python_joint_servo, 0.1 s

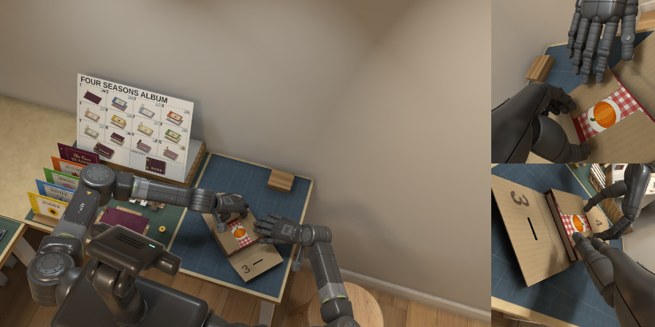R joints 38 44 -49 86 82 -56 -68, 487 -204 25, 24 -2 -97, 11 99 0, 28, tips 56 104 75, 27 142 99, 5 152 103, -18 145 97, -40 122 86. L joints 72 20 -101 87 46 -44 47, 491 -23 39, -1 1 -100, -78 63 2, 56, tips 16 -16 125, 21 -86 126, 4 -88 125, -12 -93 122, -28 -94 108. Torso joints 354. Camera -206 -307 1473, 54 19 -82, 35 -94 2
right.servo_j([0.662, 0.767, -0.858, 1.502, 1.432, -0.983, -1.181])
right.gripper.move(0.028)
right.move_thumb(0.056, 0.104, 0.075)
right.move_index(0.027, 0.142, 0.099)
right.move_middle(0.005, 0.152, 0.103)
right.move_ring(-0.018, 0.145, 0.097)
right.move_little(-0.040, 0.122, 0.086)
left.servo_j([1.259, 0.353, -1.762, 1.517, 0.806, -0.764, 0.818])
left.gripper.move(0.056)
left.move_thumb(0.016, -0.016, 0.125)
left.move_index(0.021, -0.086, 0.126)
left.move_middle(0.004, -0.088, 0.125)
left.move_ring(-0.012, -0.093, 0.122)
left.move_little(-0.028, -0.094, 0.108)
torso.move(0.354)

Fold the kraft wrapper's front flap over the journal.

right.servo_j([0.567, 0.901, -0.832, 1.668, 1.415, -0.923, -0.993])
right.gripper.move(0.029)
right.move_index(0.027, 0.143, 0.098)
right.move_middle(0.005, 0.153, 0.103)
left.servo_j([1.254, 0.347, -1.770, 1.506, 0.817, -0.768, 0.809])
left.gripper.move(0.084)
left.move_thumb(0.015, 0.004, 0.124)
left.move_index(0.021, -0.097, 0.125)
left.move_middle(0.004, -0.097, 0.125)
left.move_ring(-0.012, -0.096, 0.122)
left.move_little(-0.028, -0.096, 0.107)
